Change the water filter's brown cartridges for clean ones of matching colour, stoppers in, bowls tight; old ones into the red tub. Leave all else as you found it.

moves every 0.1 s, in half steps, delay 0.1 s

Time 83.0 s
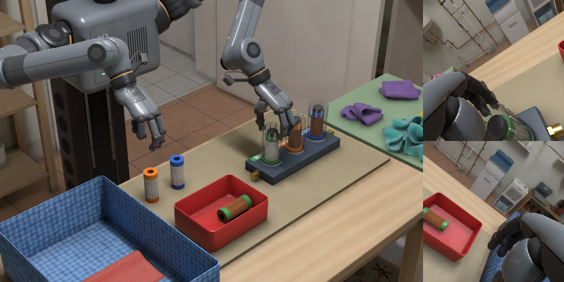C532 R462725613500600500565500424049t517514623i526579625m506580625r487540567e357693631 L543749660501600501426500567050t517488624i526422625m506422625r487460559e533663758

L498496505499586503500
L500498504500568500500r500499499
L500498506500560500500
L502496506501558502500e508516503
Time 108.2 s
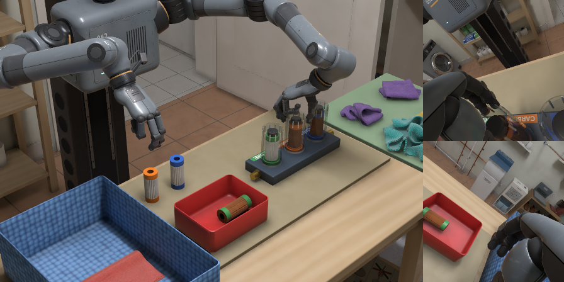C532 R461725613500600500565500424049t517514623i526579625m506580625r487540567e357693631 L560749677501600501598499479050t517487624i526421625m506420624r487460564e537689738

L502498499498392501500r500500497e522474601
L504498499498390501500r500500497
L504498499497390499500r500500497e501460604
L506498498499392498500
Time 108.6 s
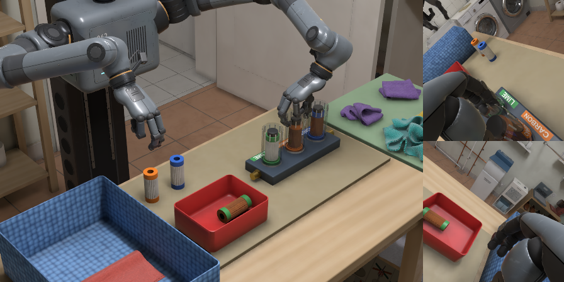C532 R461725613500600500565500424049t517514623i526579625m506580625r487540567e357693631 L560749677500600501583499556050t517487624i526421625m506420624r487459560e542684759

L506498500499396498500r500499497
L507498502497404499500
L507498502497418499500e480464548
L507498502499430498500r500499499
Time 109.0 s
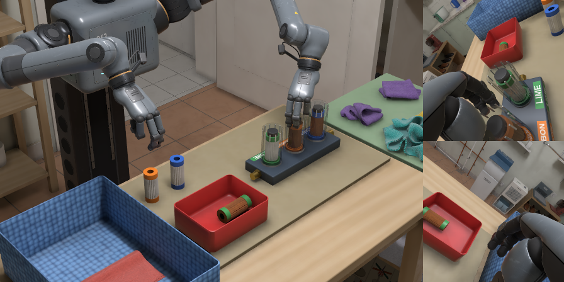C532 R461725613500600500565500424049t517514623i526579625m506580625r487540567e357693631 L560749676500600501530499595050t517487624i526421625m506420624r487459557e539677777

L507498502499434498500e482464515
L508498503499436498500e488478513
L506498504500438500500e498504516
L506498504500436500500e506524515
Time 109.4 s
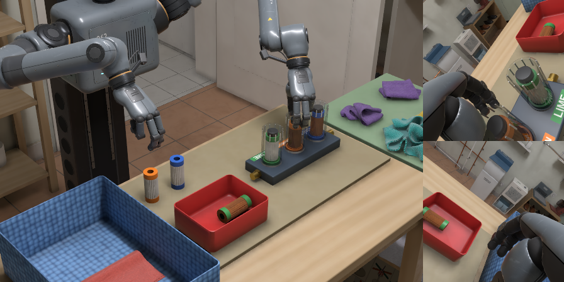C532 R461725613500600500565500424049t517514623i526579625m506580625r487540567e357693631 L560749676499600501480499598050t518487624i526421625m506420624r486458557e535670781

L506498504499426498500e511530502
L505498502501410497500
L505498502501400497500t498481498r500499500
L506498504501394497500
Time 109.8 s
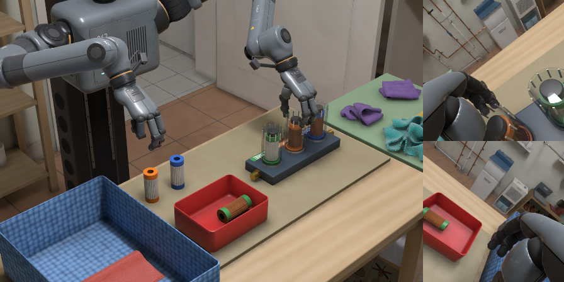C532 R461725613500600500565500424049t517514623i526579625m506580625r487540567e357693631 L560749676499600500424499565050t518487624i526421625m506420624r486458557e537674781

L506498504502392499500e502486416
L506498504502392499500
L505498507501390497500e490490401
L502498506502392499500e484494401
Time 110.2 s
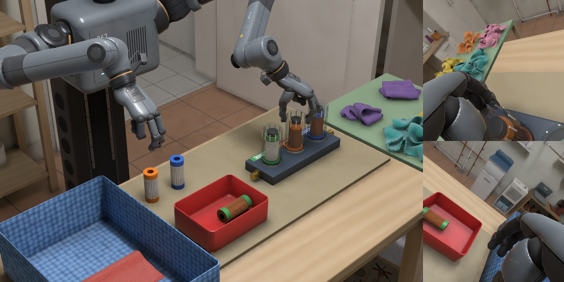C532 R461725613500600500565500424049t517514623i526579625m506580625r487540567e357693631 L561749675499600499401499489050t516488624i526423624m506421624r486457556e538672764

L502498506504392499500t500479496i500509499m500510498e479498405
L501496504504392499500
L500496504502406499500e479512429
L499496503502424499500e471496442
